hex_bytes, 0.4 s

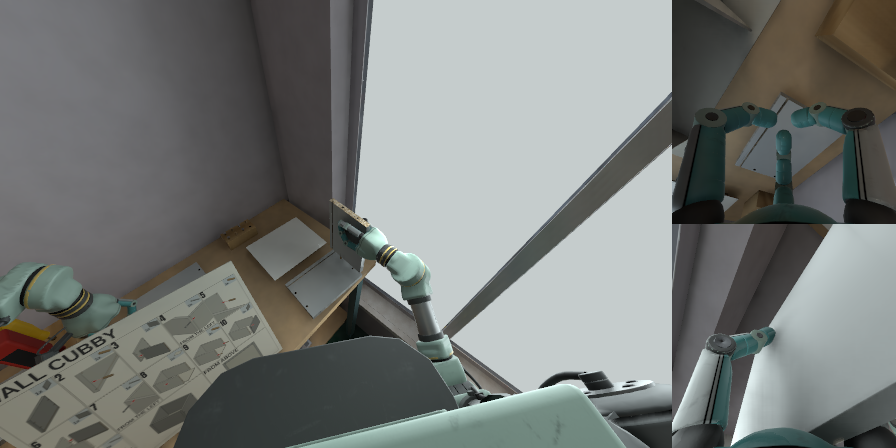R 23 488 471, -69 1 72, -72 4 -69, 7, tips 0 -19 146, 4 7 142, -5 6 143. L -549 613 203, 0 100 -1, -94 -1 -33, 18, tips 0 17 132, 15 -8 133, -15 -9 133. Base. Head -10 46. Camera 1500, 0 72 69, 100 0 0

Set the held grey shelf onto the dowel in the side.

8338077F2800800800A83800800800800800800800800800800800800800800800DFF800800800800800800800800800800800800800800
